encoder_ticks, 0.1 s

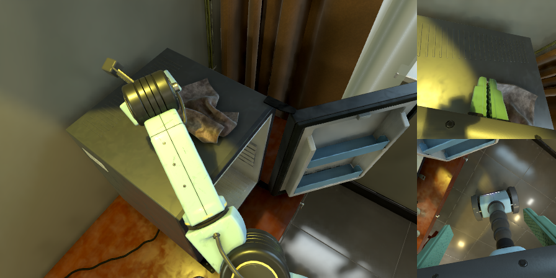R joints 115 5 -71 82 114 -112 86, 356 29 1310, 0 0 -100, 0 -100 0, 110. L joints 110 46 -73 31 -105 73 14, 636 590 1323, 69 13 -71, 42 -87 25, 3. Torso joints 351. Camera 188 505 1785, 55 -4 -83, -17 -98 -6
3356,2106,1235,2983,3342,771,3026,110,3300,2577,1215,2405,851,2880,2207,3,351

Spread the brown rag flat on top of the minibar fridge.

3356,2106,1235,2983,3342,771,3026,110,3277,2604,1238,2378,885,2867,2157,5,351
